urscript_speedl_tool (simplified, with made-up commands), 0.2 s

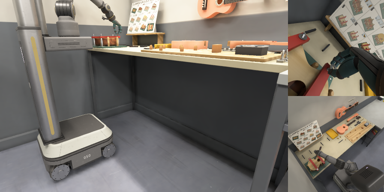R -239 -48 1644, 2 100 -1, 78 0 63, 14, tips 13 25 105, 20 50 105, 5 53 105. Base. Camera 877, 0 32 95, 100 1 0

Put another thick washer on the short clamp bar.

speedl(in_tool([-0.002, 0.004, 0.008, 0.00, 0.00, 0.00]), a=5)
rq_move(253)
set_thumb([0.000, 0.000, 0.000])
set_index([0.000, 0.000, 0.000])
set_middle([0.000, 0.000, 0.000])
set_base([0.000, 0.000, 0.00])
